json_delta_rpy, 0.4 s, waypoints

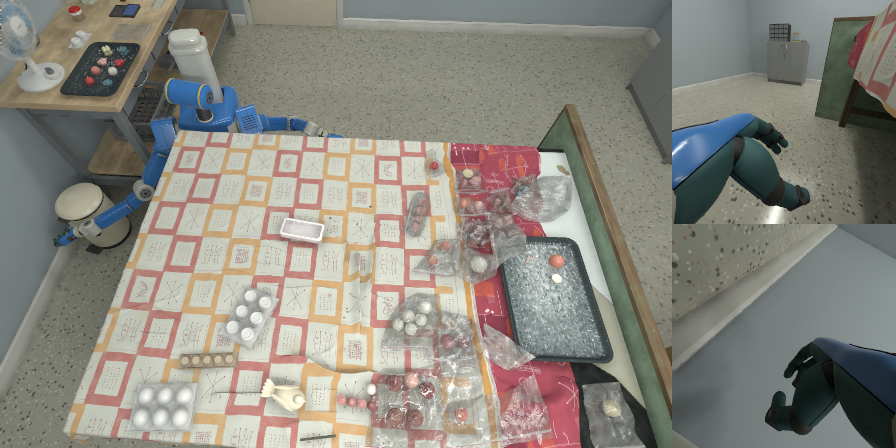R 427 -882 313, -54 -80 -25, 83 -56 0, 13, tips 17 27 106, 18 68 107, 7 44 75. L 198 703 469, 60 34 -72, 48 -88 -2, 64, tips 15 -7 125, 21 -86 125, 4 -86 125. Base. Camera 1600 487 2072, -51 6 -86, 13 99 -1

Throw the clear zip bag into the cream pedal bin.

{"right": {"position": {"x": 33.7, "y": 25.8, "z": 20.0}, "rotation": {"roll": 1.1, "pitch": -0.7, "yaw": 5.6}, "grip": 0.39, "thumb": {"thumb_x": -1.5, "thumb_y": -17.3, "thumb_z": 10.2}, "index": {"index_x": -2.6, "index_y": 21.7, "index_z": 13.5}, "middle": {"middle_x": 0.0, "middle_y": 0.0, "middle_z": 0.1}}, "left": {"position": {"x": -0.3, "y": 0.9, "z": 0.4}, "rotation": {"roll": 0.0, "pitch": -0.3, "yaw": -0.6}, "thumb": {"thumb_x": 0.2, "thumb_y": 0.8, "thumb_z": 0.0}, "index": {"index_x": -0.1, "index_y": 0.4, "index_z": -0.1}, "middle": {"middle_x": 0.0, "middle_y": 0.4, "middle_z": 0.0}}, "base": {"forward": 1.0, "left": -0.8, "turn_left": 0.0}}
